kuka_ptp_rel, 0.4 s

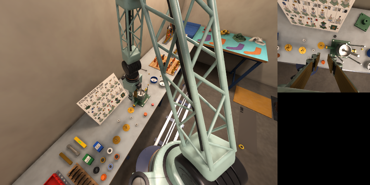R joints -26 39 136 -8 5 -21, 511 230 1046, 1 0 -100, 81 -58 1, 36. Torso joints 342. Base. Head -2 55. Camera 52 207 1761, 58 -2 -82, -4 -100 0

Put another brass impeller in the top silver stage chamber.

PTP_REL {A1 -7.41, A2 4.75, A3 5.55, A4 3.87, A5 -10.28, A6 3.56}
